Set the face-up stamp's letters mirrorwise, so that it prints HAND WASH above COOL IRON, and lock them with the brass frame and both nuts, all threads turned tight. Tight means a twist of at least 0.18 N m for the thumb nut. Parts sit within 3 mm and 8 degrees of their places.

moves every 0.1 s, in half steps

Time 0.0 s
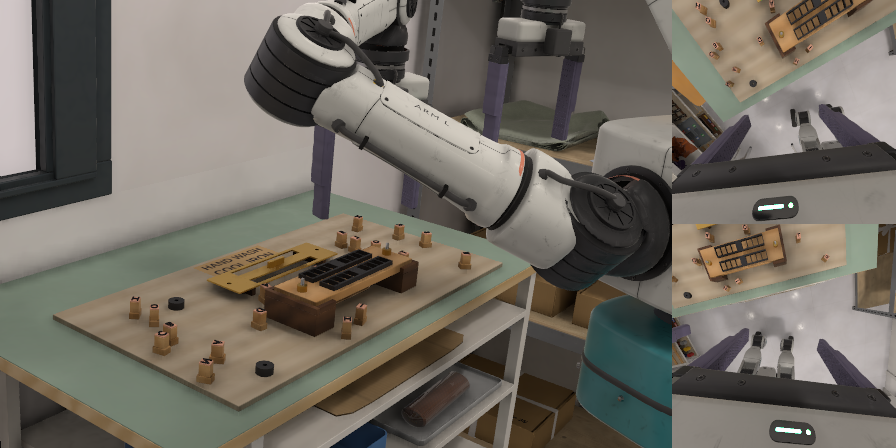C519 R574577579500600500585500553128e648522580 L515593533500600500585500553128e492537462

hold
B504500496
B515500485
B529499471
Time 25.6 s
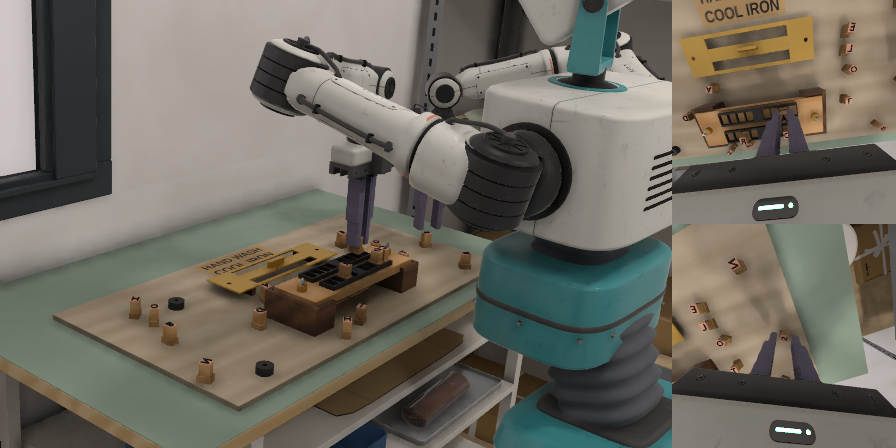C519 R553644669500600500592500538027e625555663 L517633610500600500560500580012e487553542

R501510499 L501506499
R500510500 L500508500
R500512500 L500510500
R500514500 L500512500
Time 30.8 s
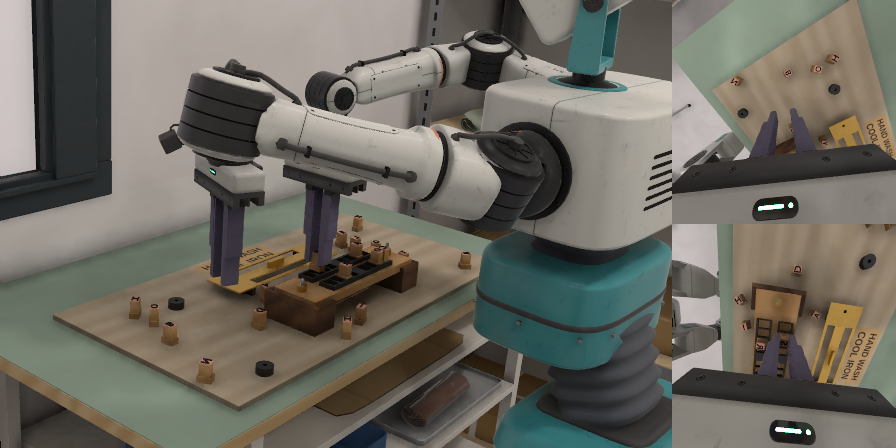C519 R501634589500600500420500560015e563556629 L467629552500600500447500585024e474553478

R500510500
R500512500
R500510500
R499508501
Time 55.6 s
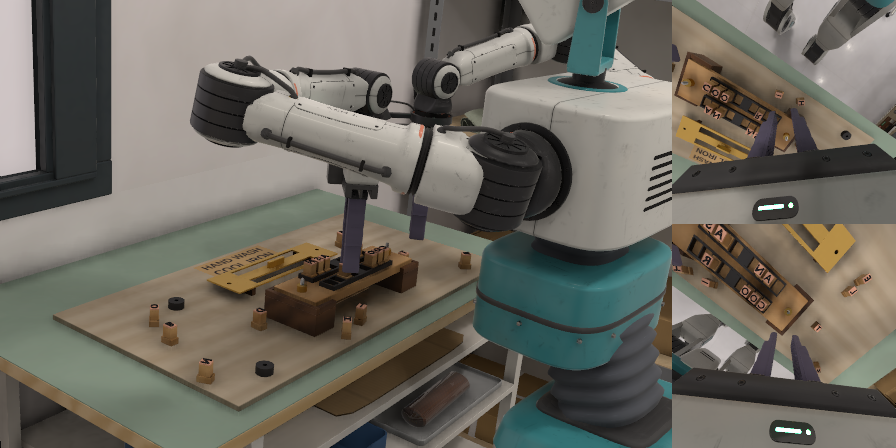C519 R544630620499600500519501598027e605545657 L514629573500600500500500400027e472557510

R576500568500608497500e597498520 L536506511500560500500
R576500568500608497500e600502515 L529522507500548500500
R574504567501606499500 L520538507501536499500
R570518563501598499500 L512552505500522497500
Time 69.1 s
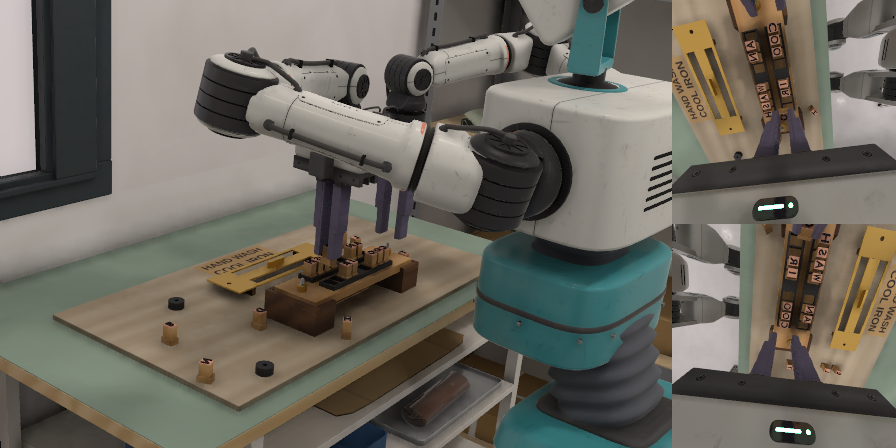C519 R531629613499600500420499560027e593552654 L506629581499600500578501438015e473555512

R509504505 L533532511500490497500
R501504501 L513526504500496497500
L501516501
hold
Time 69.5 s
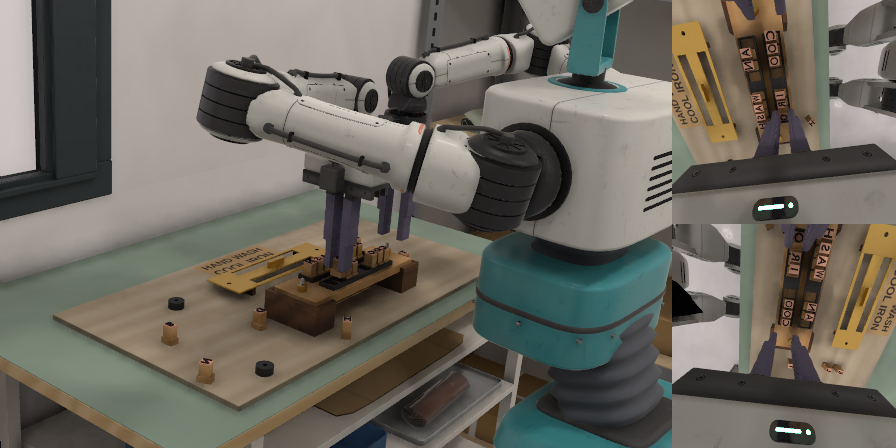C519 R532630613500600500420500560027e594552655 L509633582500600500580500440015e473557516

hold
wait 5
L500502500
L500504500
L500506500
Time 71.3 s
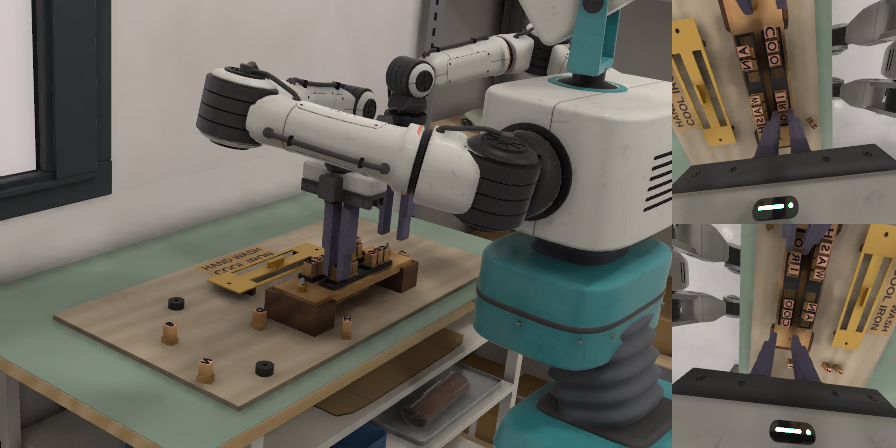C519 R532630613500600500420500560027e594552655 L508637582500600500580500440015e473559516

hold
hold
hold
L500488500
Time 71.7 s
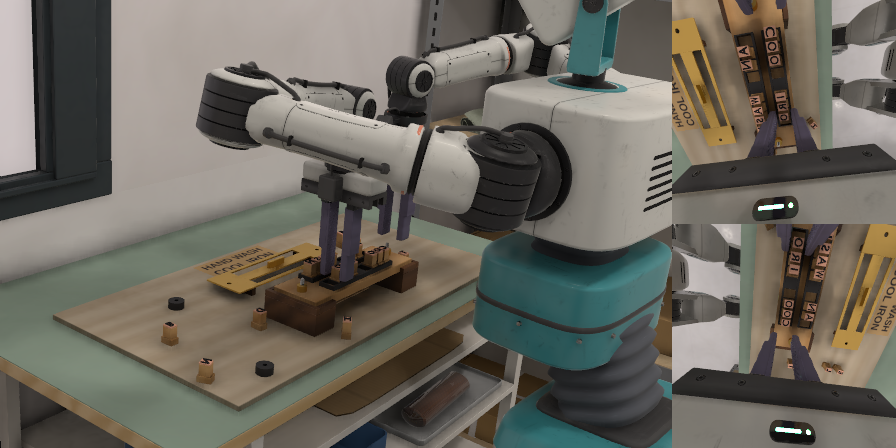C519 R532630613500600500420500560027e594552655 L508637582500600500580500440027e473559516

L500476500
L499470499
R499500499 L497470494
R497500492500504500500 L485480478500496500500
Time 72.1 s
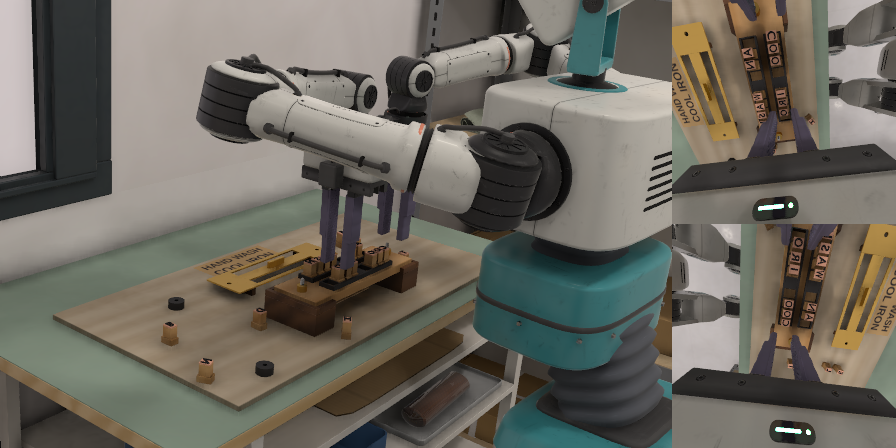C519 R532630613500600500420500560027e594552655 L508631581500600500580500440027e473557515

R493500478500512500500 L471494458500492500500e492490449
R482500449500528500500 L451500429500486500500
R472500418500544500500 L434500406500482500500
R462500390500556500500e419482438 L425500392500480500500
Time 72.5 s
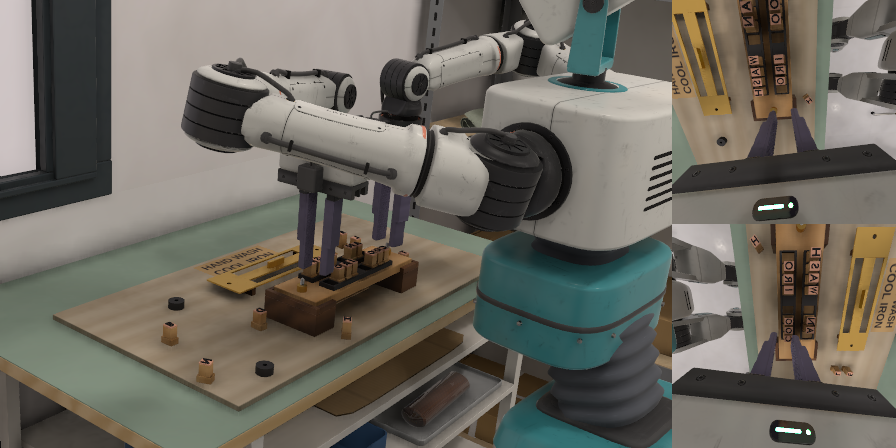C519 R528630602500600500434500575027e585551650 L498630567500600500585500448027e470557497

R457500378500564500500e411478420 L422500389500478500500
R457500375500568500500 L423500388499478501500
R458504376500568500500 L423500388497480500500
R463520391499558501500 L422502389497480500500
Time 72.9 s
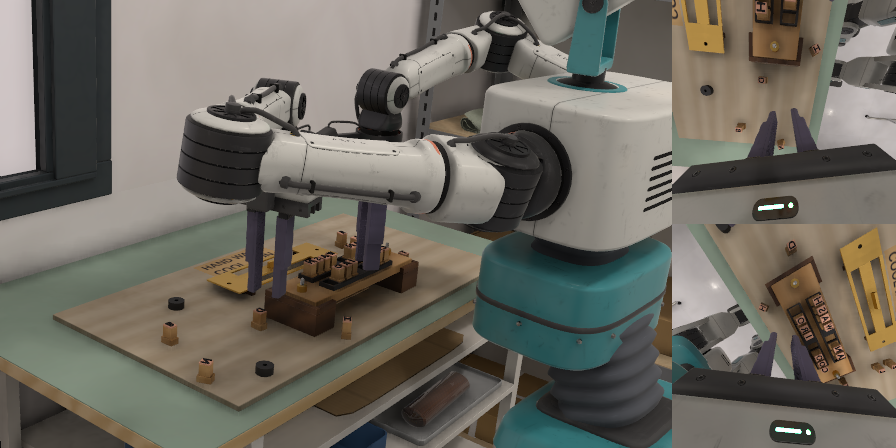C519 R519630575501600501478499598027e566548630 L481630542500600501593500462027e476562467

R470538414499546501500 L424504394499480501500
R482552449499528501500e469522456 L437518411499482501500
R492558479499514501500e483522480 L452534430497486500500
R497544494 L471550460497492500500
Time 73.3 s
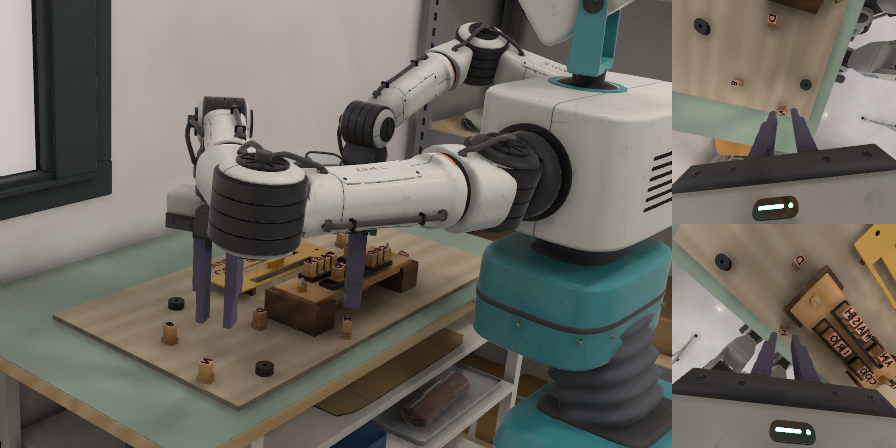C519 R514640562501600501502499600027e558552619 L467634522501600500597500475027e485568449

R500524500 L486554485
R501510501 L497542494
L499524499
hold
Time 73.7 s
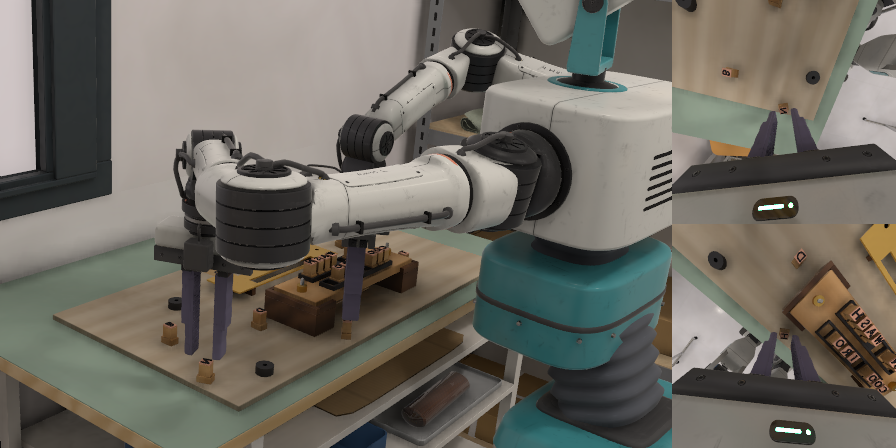C519 R514644562500600500502500600027e558554619 L465643520500600500597500476027e486569448

L501502501
hold
hold
R500502500 L500500500
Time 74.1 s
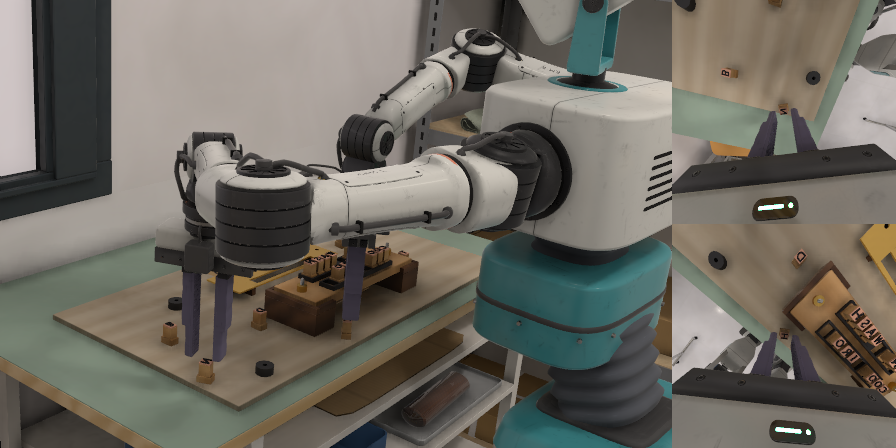C519 R514644562500600500502500600027e558554619 L466643520500600500597500476027e486569448

R499506499
R499510499
R500510500
R500512500
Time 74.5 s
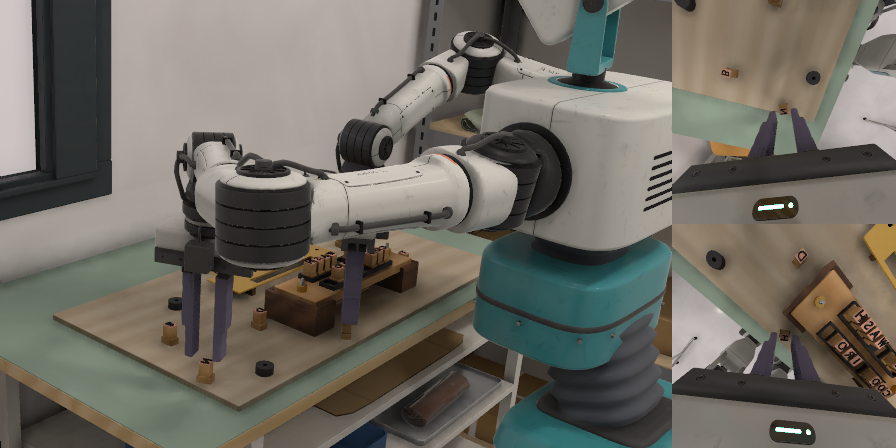C519 R514646562500600500502500600027e558555619 L466643520500600500597500476027e486569448

R500514500
R500516500
R501516501
R500512500
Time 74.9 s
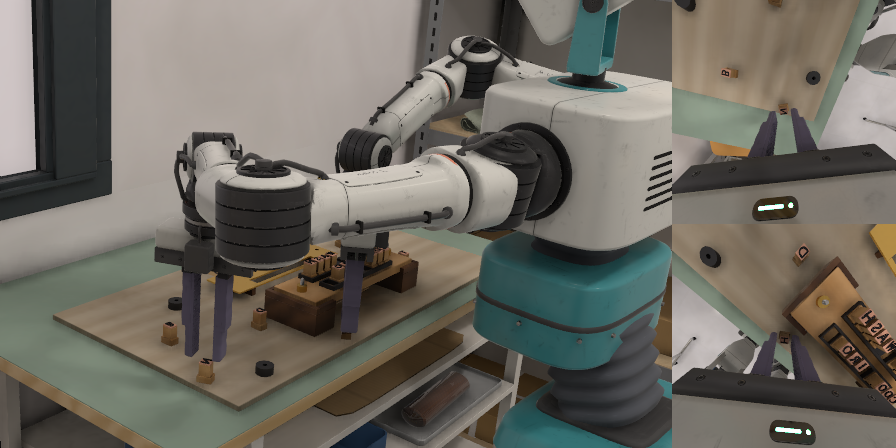C519 R514649562500600500502500600027e557557619 L466643520500600500597500476027e486569448

R500508500
hold
R500502500
hold
hold
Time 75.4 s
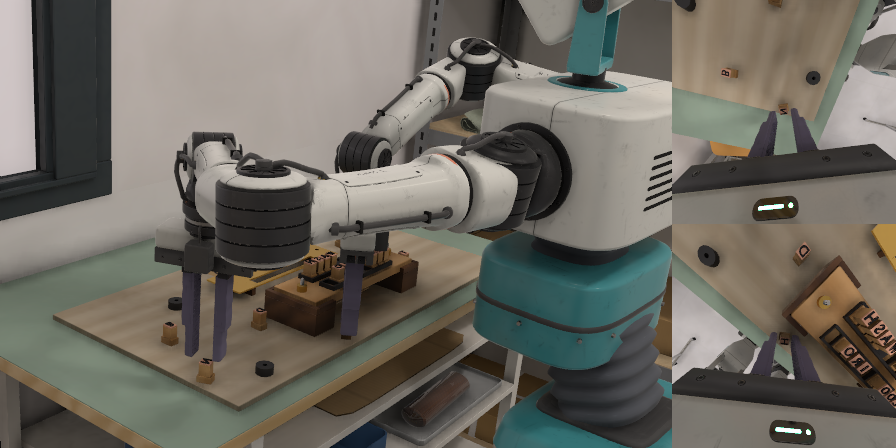C519 R514650562500600500502500600027e557558619 L466643520500600500597500476027e486569448

R500500500500498500481
hold
hold
hold
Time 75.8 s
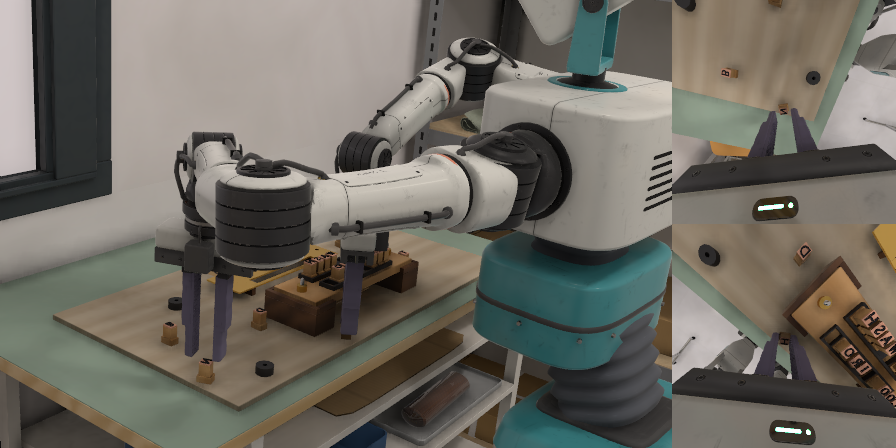C519 R514650562500600500501500600016e557558619 L466643520500600500597500476027e486569448

hold
hold
hold
R500492500
R500482500500502500500
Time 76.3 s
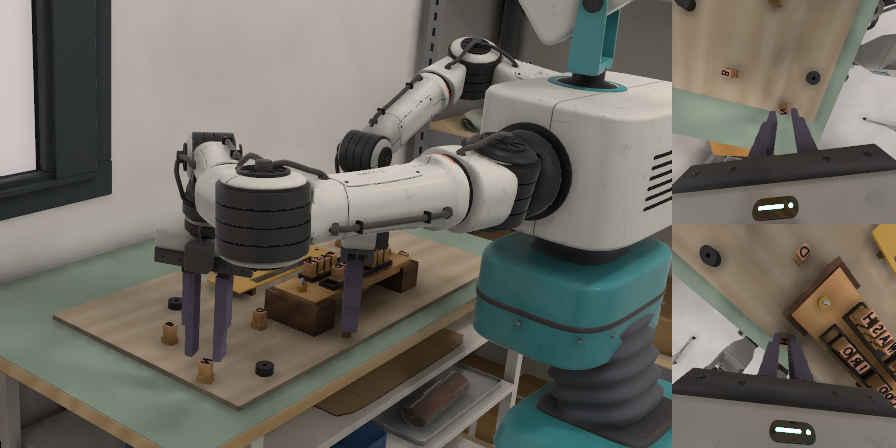C519 R514649562500600500501500600015e557558619 L466643520500600500597500476027e486569448

R500458500
R500432506500498500500e513462509
R503418527499486499500e524456524
R507418552499472499500
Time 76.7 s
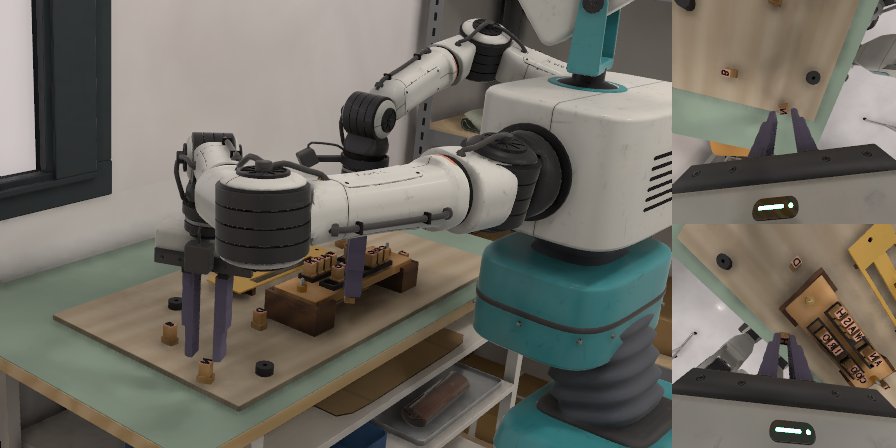C519 R514634566500600500494500600015e560550622 L466643520500600500597500476027e486569448

R510440587500456500500
R513464614501442499500
R515484629501434499500e562508580
R515496632501430499500e565514575
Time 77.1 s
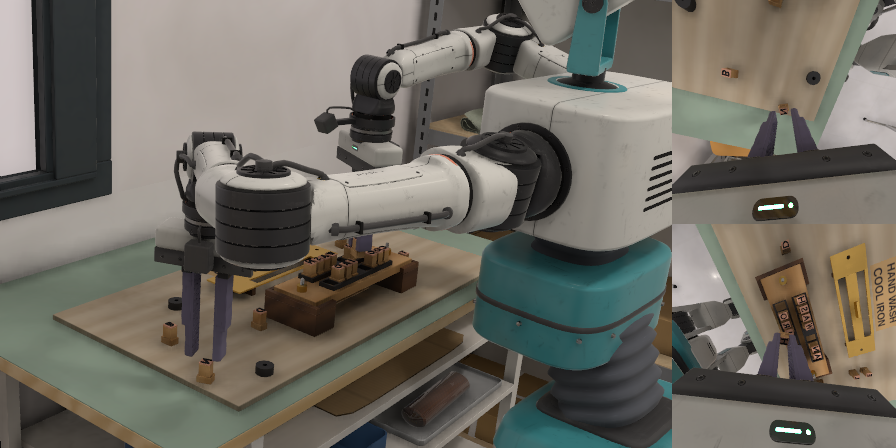C519 R517626592500600499452500588015e572549638 L466643520500600500597500476027e486569448

R515502627501432499500e564514563
R513504614503440500500
R510506582503456500500
R505512548500474500500
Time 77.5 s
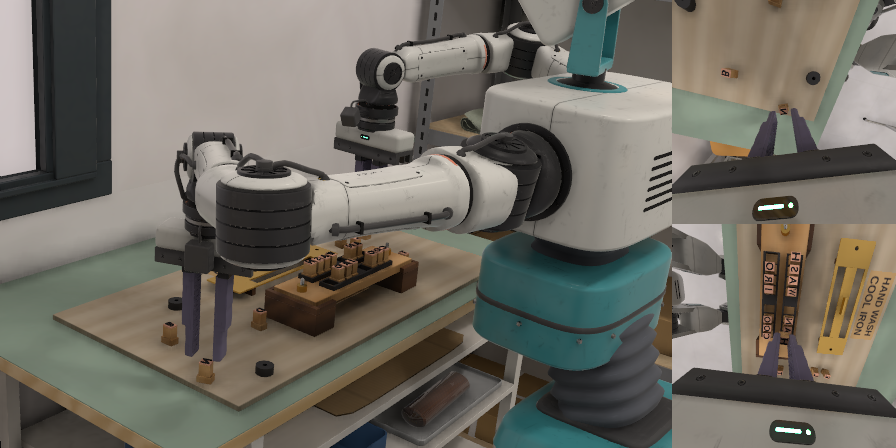C519 R520628613500600500422500563015e585553650 L466643520500600500597500476027e486569448

R501524523500488500500
R499532507
R499526499
R499514499501500501500
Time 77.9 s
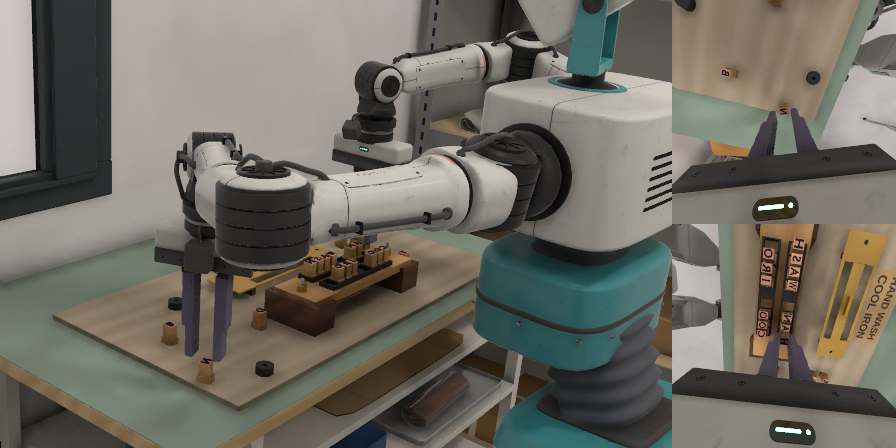C519 R520633615500600500420500560015e585556651 L466643520500600500597500476027e486569448

R500506500
hold
hold
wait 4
R500502500 L500504500500498500500
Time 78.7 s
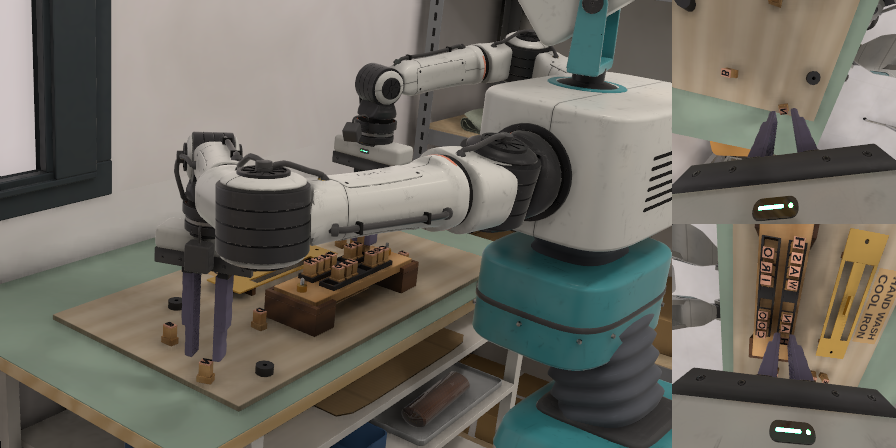C519 R520634615500600500420500560015e585556651 L466643520500600500597500476027e486569448

R500504497 L500508500
R500506497 L500508500
R500508500 L500508500
R500510500 L500512500
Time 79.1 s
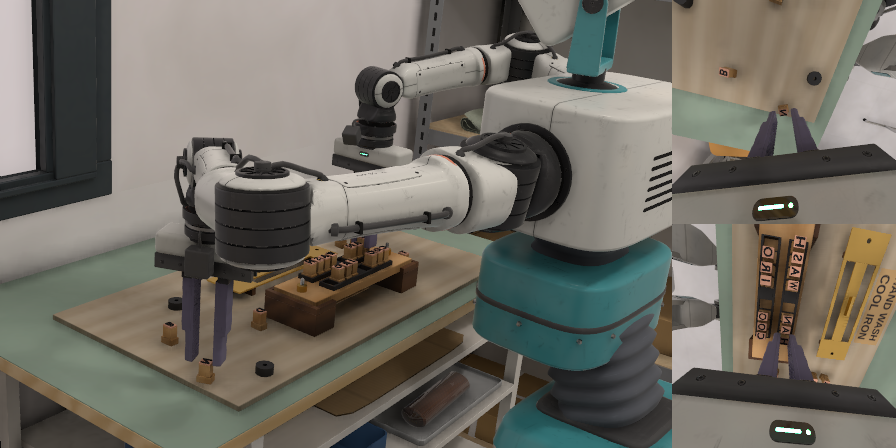C519 R520635614500600500420500560015e585557651 L466645520500600500597500477027e486569448

R500512500 L500516500
R500510500 L500516500
R500506500 L500516500
L500512500
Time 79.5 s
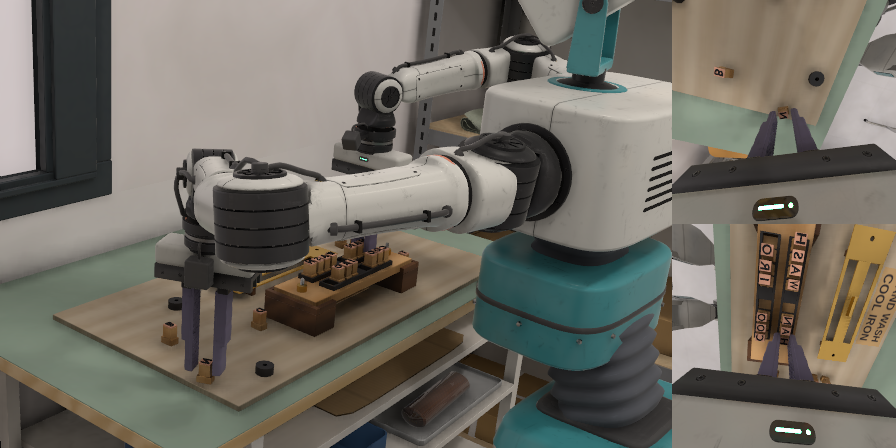C519 R520637614500600500420500560015e585558651 L466649520500600500597500477027e486570449

L500508500
hold
L500502500
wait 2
R499502501500500500512 L500500500500500500481
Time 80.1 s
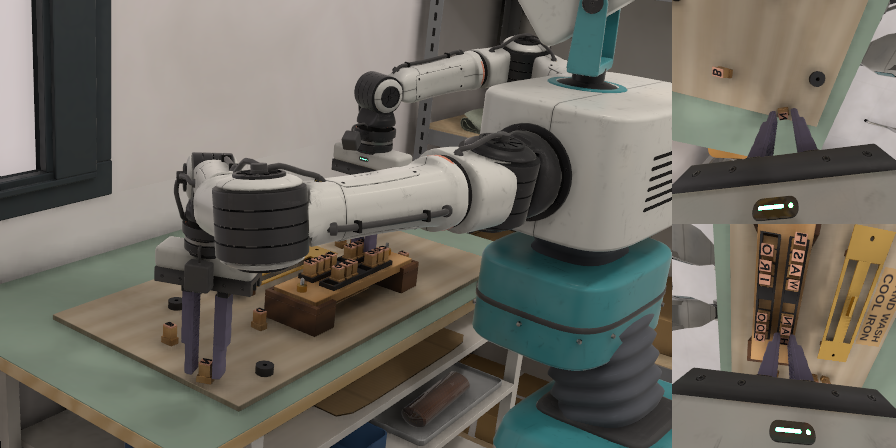C519 R520637614500600500420500560015e585558651 L466650520500600500597500477027e486570449

hold
hold
R500500500
hold
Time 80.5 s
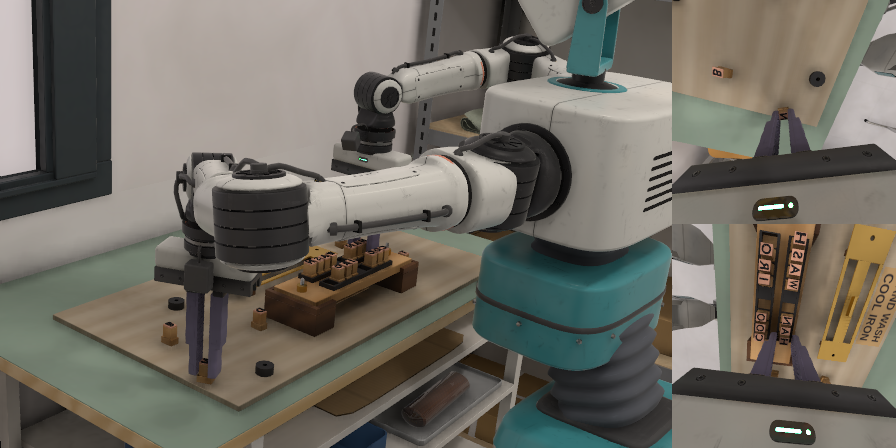C519 R520637615500600500420500560027e585558651 L466650520500600500597500477015e486570449

hold
R500498500 L501498501
R500488500 L505492507500502500500
R500476500500500500495 L512482519500504500500
R500470503e503480497 L531458544500508500500e476480530
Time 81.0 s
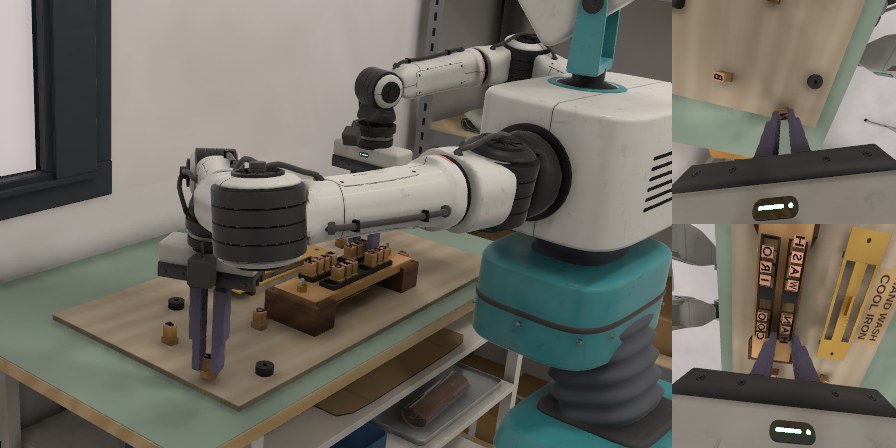C519 R520634614500600500420500560027e585557651 L467648522500600500597500475015e485570450

R499472507e504480498 L549434571500514500500
R500482521500502500500 L563422594500520500500
R499494534500504500500 L574428607500522500500
R497500554500504500500 L578450611501522499500
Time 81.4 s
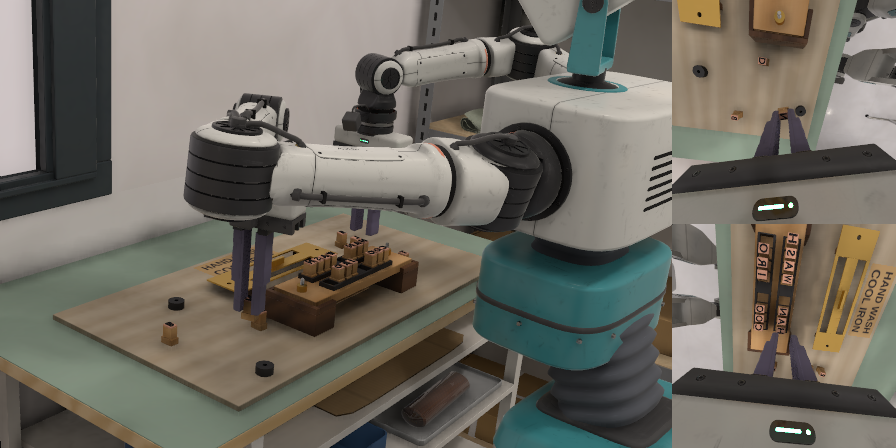C519 R520630619500600500421500561022e587555652 L480632541499600500593501462015e476562467

R497502570500506500500 L578474611500522497500e467466626
R494502581500506500500 L577490612501522499500e479470634
R495500587500506500500 L577498609501522499500e490482631
R496500585500508500500 L569506597501520499500e500490616
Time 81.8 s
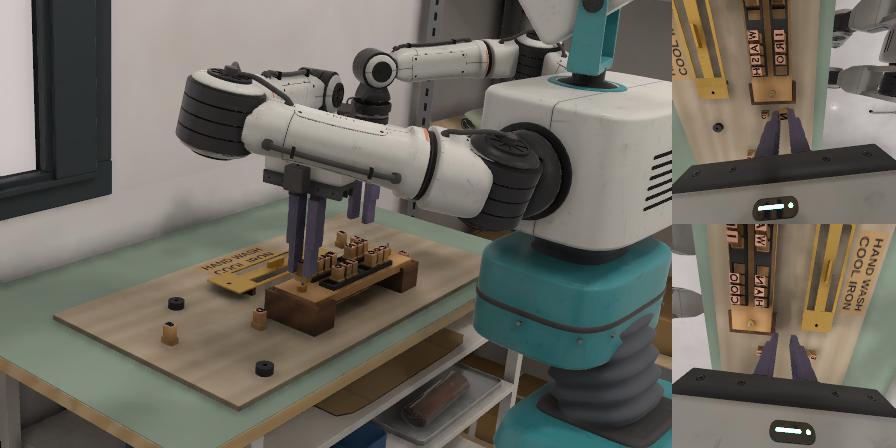C519 R519630636500600500424500565022e591556655 L497629566500600499585500447015e471556496

R496504580500508500500 L555512579501516499500e508496596
R496518567 L532518551503510500500
R497534551503504500500 L515520525503506500500
R496548531 L505516507
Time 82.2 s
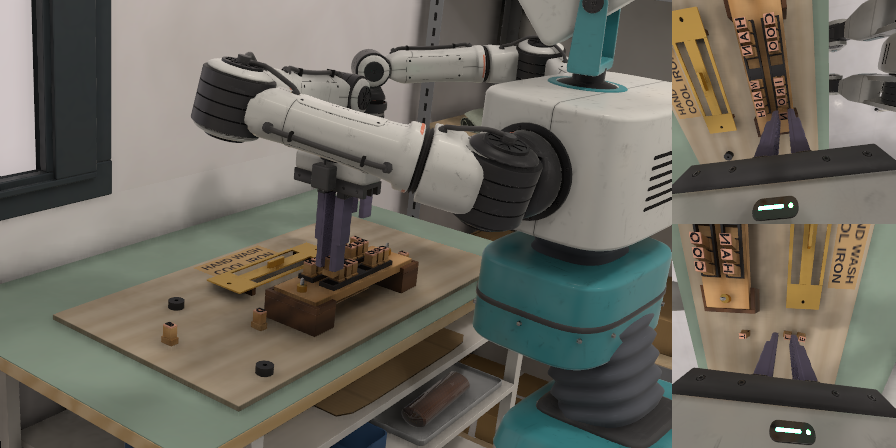C519 R518634651500600499427501568022e593560656 L506632577500600500580500440015e472556511

R497554516 L499510501
R499542507
R501524501 L500502500
R500510500
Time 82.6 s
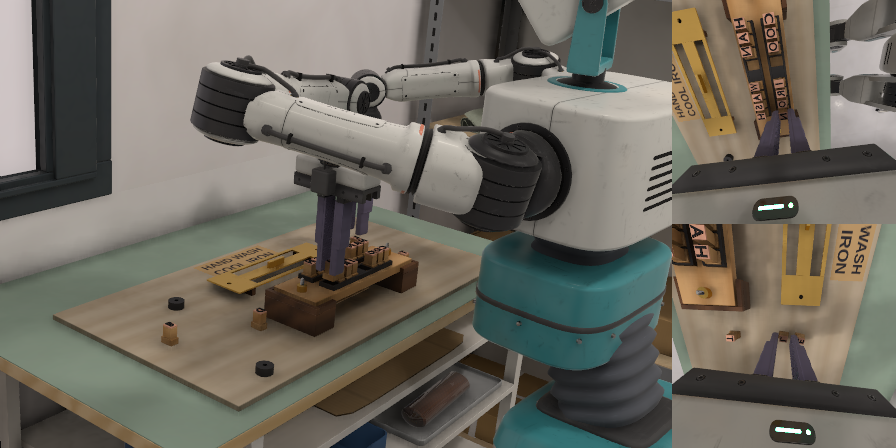C519 R518643653500600500427500568022e592565656 L506633578500600500580500440015e472557511

hold
hold
hold
hold
R500504500e499494499 L499502499
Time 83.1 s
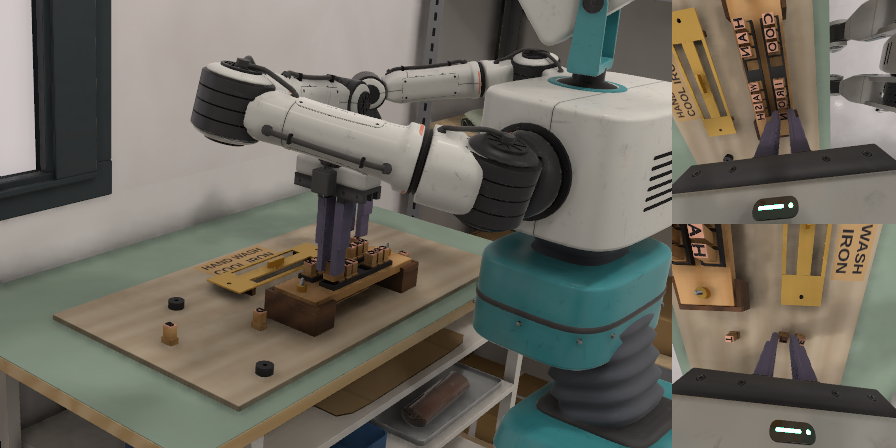C519 R518644653500600500427500568022e592565656 L506634578500600500580500440015e472557511

R501508499 L499504499
R500508500 L500506500
R500508500 L500506500
R500512500 L500510500
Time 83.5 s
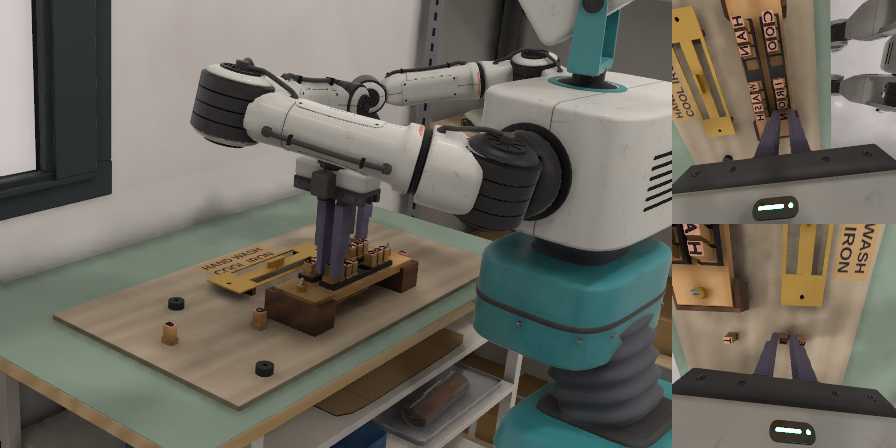C519 R518646653500600500427500568022e592565656 L505635578500600500580500440015e472557511

R500516500 L500512500
R500516500 L500510500
R500514500 L499508501
R500512500
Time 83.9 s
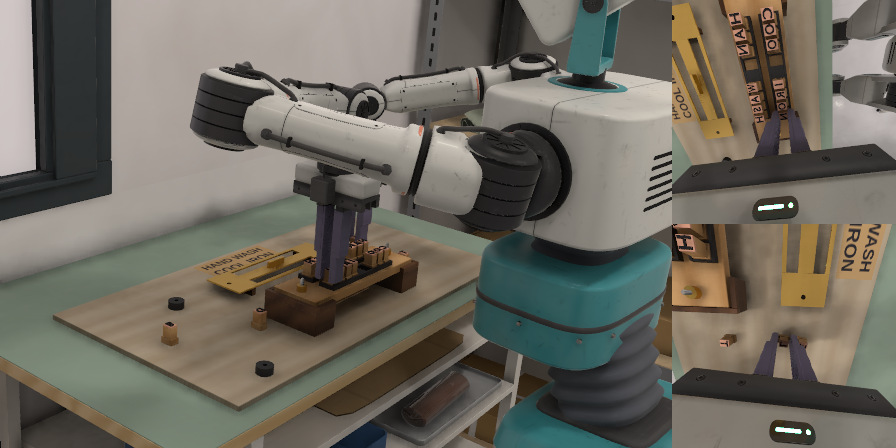C519 R518649653500600500427500568022e591566656 L505637578500600500580500440015e472558512

R500510500
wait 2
R500500500
hold
R500500500500500500486 L500502500500500500512
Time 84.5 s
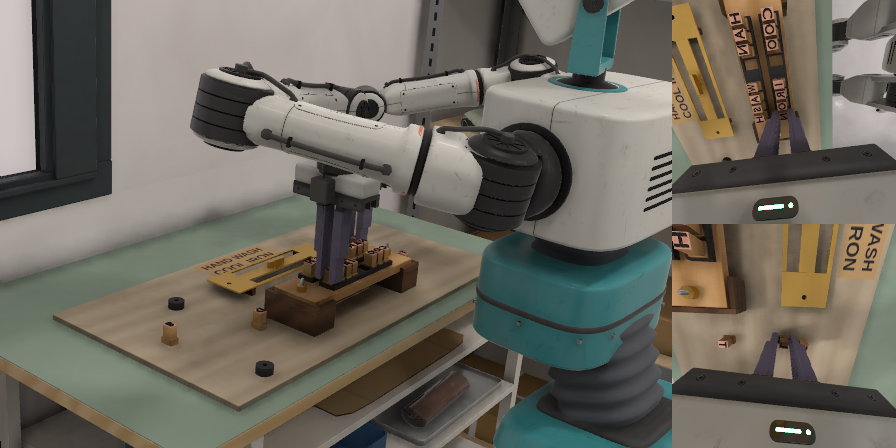C519 R518650653500600500427500568022e591567656 L505637578500600500580500440015e472558512

hold
hold
hold
L500498500
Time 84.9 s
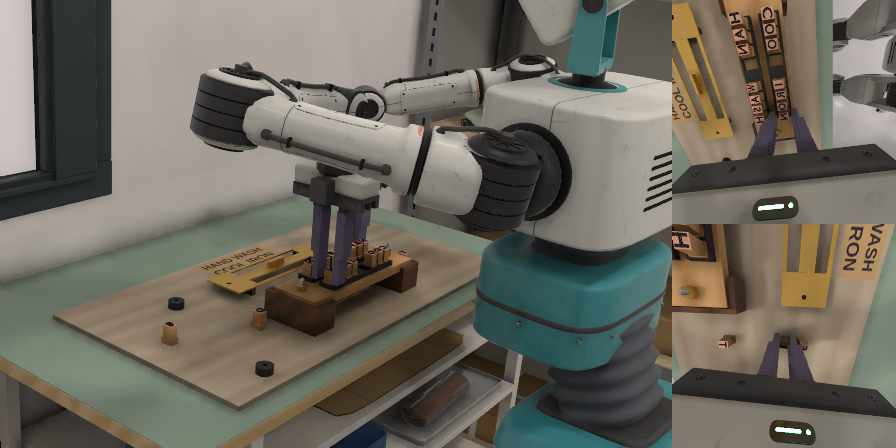C519 R518650653500600500427500568015e591567656 L505637578500600500580500440027e472559512

R500492500 L500486500
R500482497 L500474500
R501456484 L499470499
R501432463500498500500 L497470497
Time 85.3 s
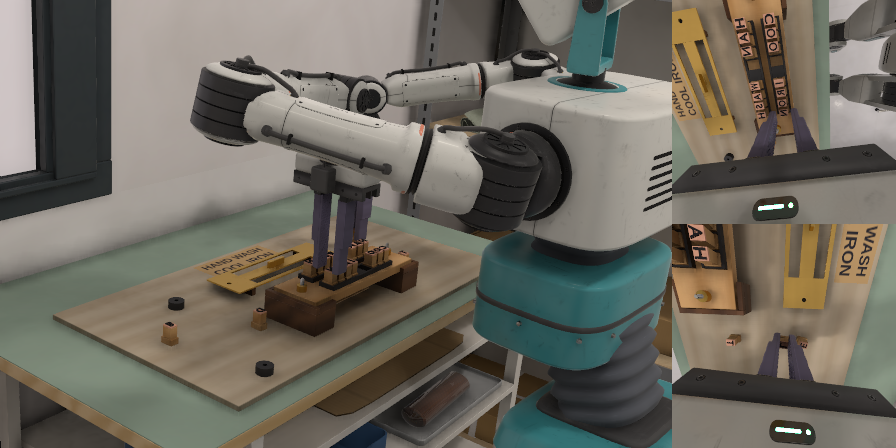C519 R518643650500600500427500568015e592565656 L505632578500600500580500440027e472557511

R501418431500496500500e498452493 L487480494
R503420398499494499500e491446486 L477494487
R505440375499492499500 L461500478
R504464367499492499500 L446502470500502500500
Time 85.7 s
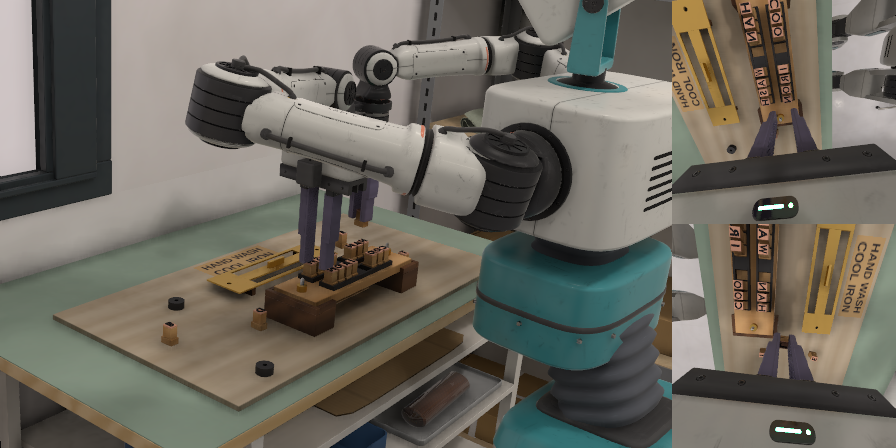C519 R519628627500600501423499564015e590555653 L498630574500600500580500440027e471556506

R503484365499492499500 L436502464
R502494370499494499500 L430500461500502500500e497504441
R503500387497494500500 L434500465e500500449
R504502412 L446504470500502500500
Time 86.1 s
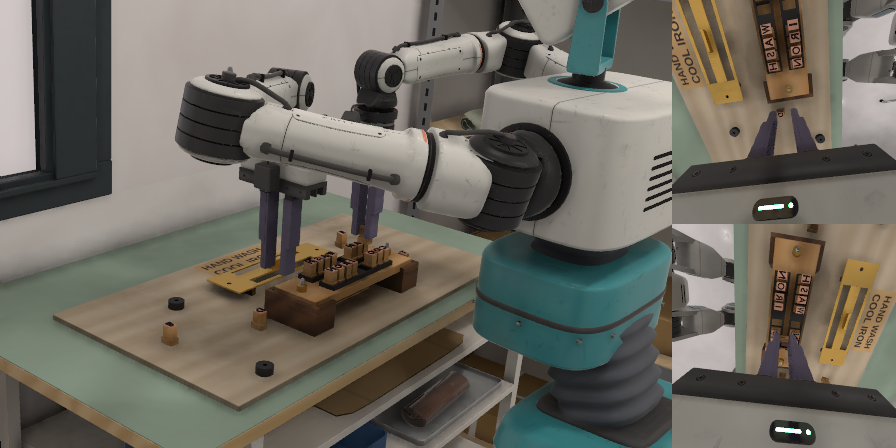C519 R519627601500600500420500561015e580552646 L484630566501600500579500439027e470558493

R503506449 L462518479499502501500
R499512477500498500500e488498489 L475534489
R500526494e493506496 L488550495
R499532499e497510500 L496554499
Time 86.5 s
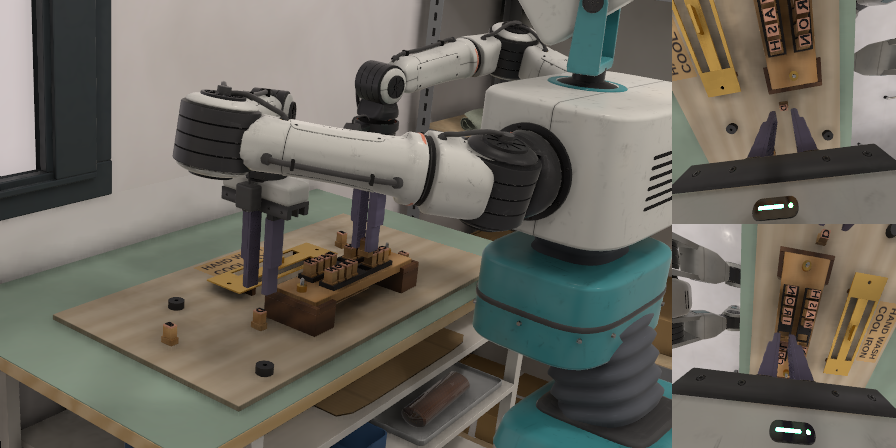C519 R519631596500600500420500560015e577552643 L480639564500600499578499438027e470561490

R500526500e499510501 L500542500
R500514500e499508501 L500524500
hold
L500502500
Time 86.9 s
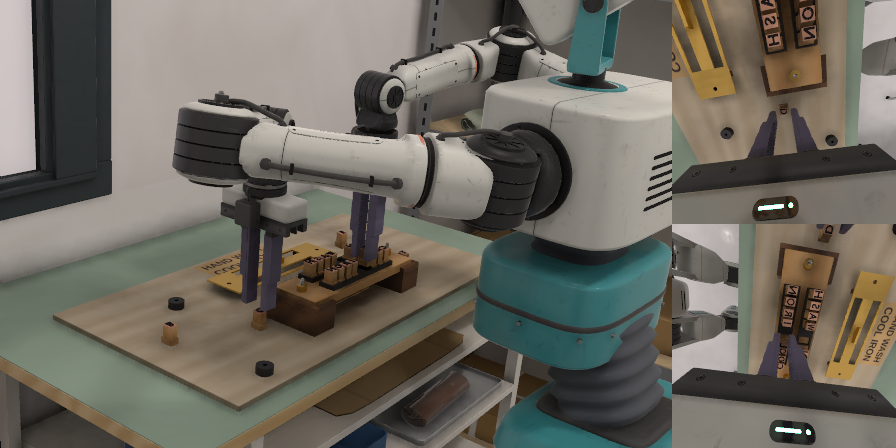C519 R519633596500600500420500560015e576554643 L480643564500600500578500438027e470563490

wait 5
R500502500 L500504500
R499504501 L501506501
R500506500 L501508501
R500508500 L500510500
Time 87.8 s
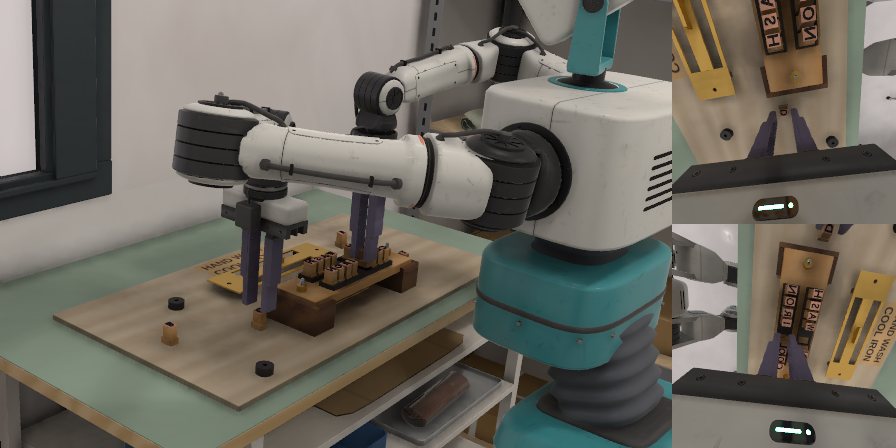C519 R519634596500600500420500560015e576555644 L480644564500600500578500438027e470564491

R500510500 L501512499
R499512499 L500516500
R500512500 L500516500
R499508501 L500516500
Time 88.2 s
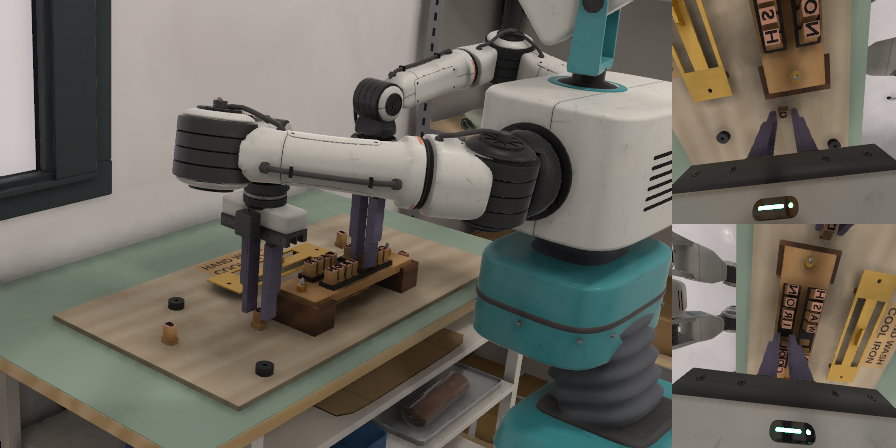C519 R519637596500600500420500560015e576556643 L480648564500600500578500438027e470565491

L500512500
L500510500
hold
hold
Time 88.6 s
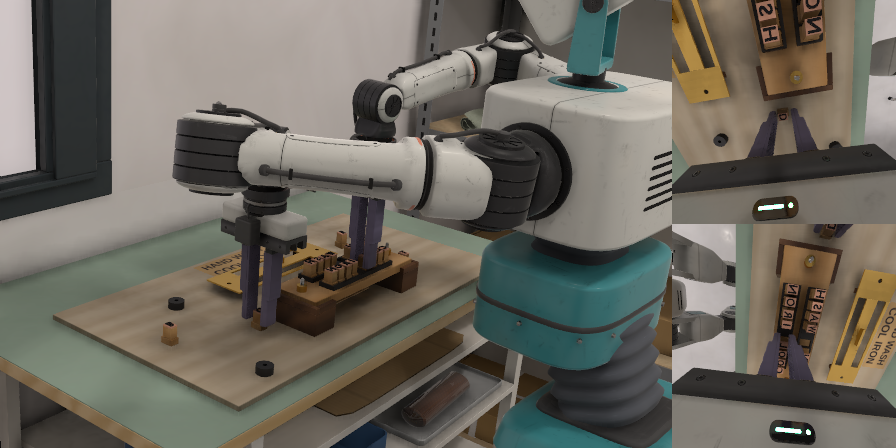C519 R519637596500600500420500560015e576556644 L480650564500600500578500438027e470566491

hold
R500502500500500500512 L499500501500500500481
hold
L500500500
hold
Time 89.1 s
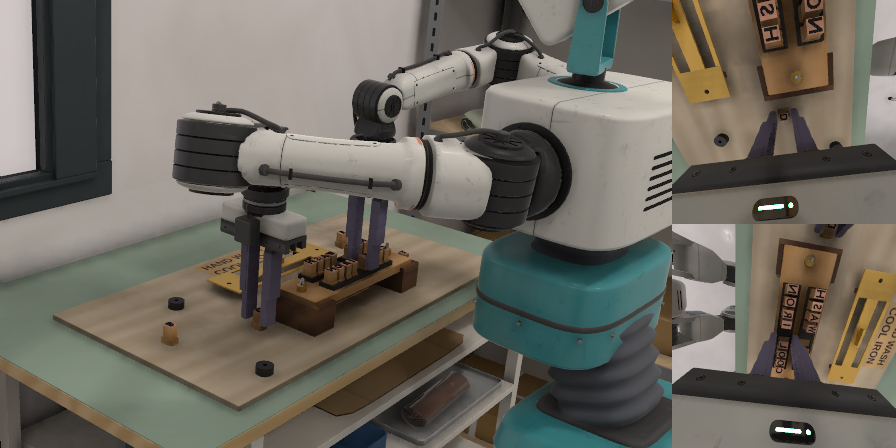C519 R519637596500600500420500560027e576556644 L480650564500600500578500438019e470566491

hold
hold
R500492500 L500496500
R500480500 L500490500
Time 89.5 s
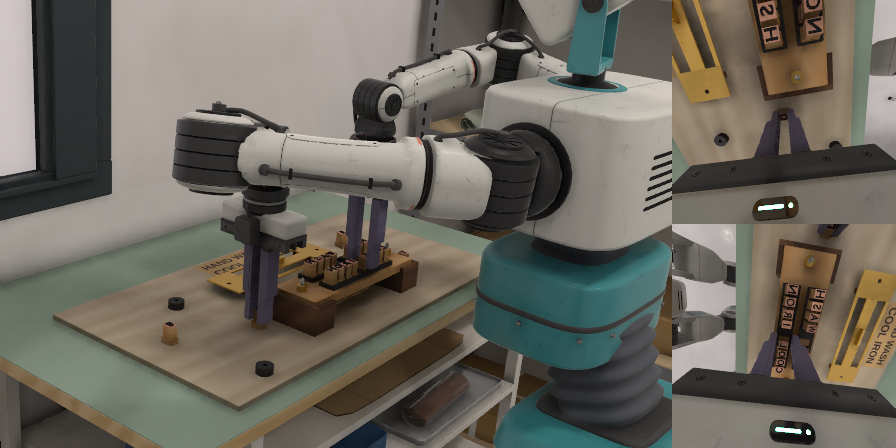C519 R519636596500600500420500560027e576556644 L480649564500600500578500438015e470566491

R500468503 L501470501
R502460504 L504444504
R505466515 L515424519
R510484533 L533416541e504456541
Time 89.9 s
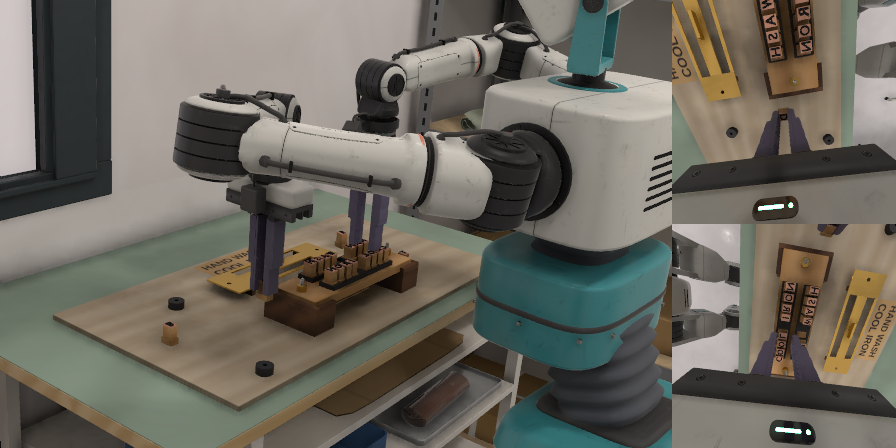C519 R520629598500600500420500560027e578553644 L482636567500600500578500438015e470562492

R517496556 L555428568500498500500e507456576
R522500574 L573450590e512466603
R524500587 L582474601500498500500e520480618
R528502595 L583490605e529490617
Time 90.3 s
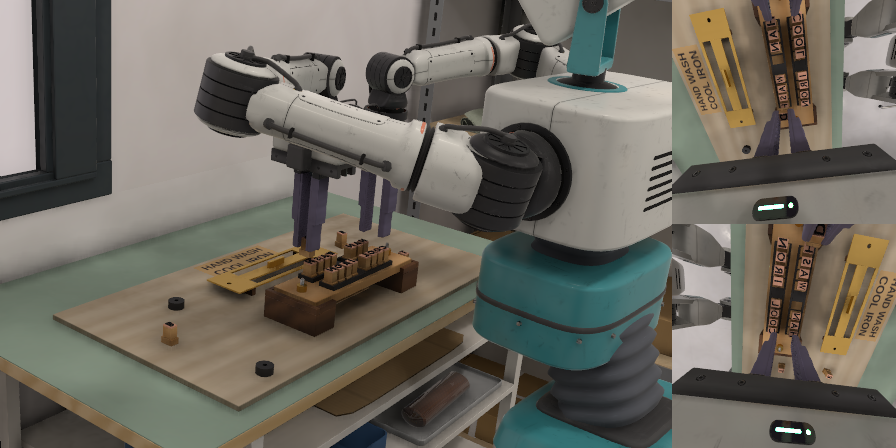C519 R525629615500600500420500560027e588553652 L498626586499600499579500439015e473554513

R528502595 L579504595501498499500e534498606
R526500588 L565510580e534504587
R521500575 L544520556e526510558
R517500559 L521530527
